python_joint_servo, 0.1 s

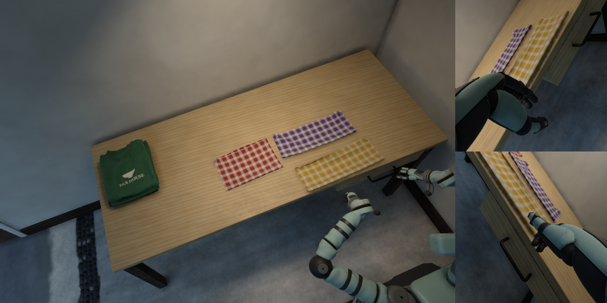R joints 105 79 -62 120 99 -86 79, 580 -172 892, 3 0 -100, 96 27 3, 0, tips 54 81 67, 20 67 88, 4 71 93. L joints 105 73 -54 114 110 -98 77, 576 153 914, -5 2 -100, -94 33 6, 26, tips 13 -20 105, 17 -59 105, 3 -59 105. Torso joints 71. Base. Camera 223 761 2394, 50 -11 -86, -36 -93 -9
right.servo_j([1.837, 1.383, -1.079, 2.087, 1.737, -1.503, 1.376])
right.gripper.move(0.000)
right.move_thumb(0.054, 0.081, 0.067)
right.move_index(0.020, 0.067, 0.088)
right.move_middle(0.004, 0.071, 0.093)
left.servo_j([1.830, 1.269, -0.951, 1.983, 1.923, -1.702, 1.343])
left.gripper.move(0.026)
left.move_thumb(0.013, -0.020, 0.105)
left.move_index(0.017, -0.059, 0.105)
left.move_middle(0.003, -0.059, 0.105)
torso.move(0.071)
base.move(0.000, 0.000, 0.000)

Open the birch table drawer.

right.servo_j([1.729, 1.390, -1.080, 2.147, 1.461, -1.407, 1.475])
right.move_thumb(0.054, 0.081, 0.066)
right.move_middle(0.004, 0.071, 0.094)
left.move_thumb(0.013, -0.019, 0.105)
